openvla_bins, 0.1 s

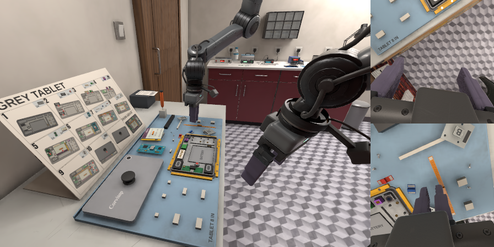R 38 -22 765, 0 88 47, 41 -43 81, 13. L 170 92 372, -15 74 65, 82 -28 50, 94. Base. Camera 395, -1 -88 -47

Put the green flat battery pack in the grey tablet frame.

110 129 121 128 156 144 43 128 128 128 128 128 128 254 128 128 128
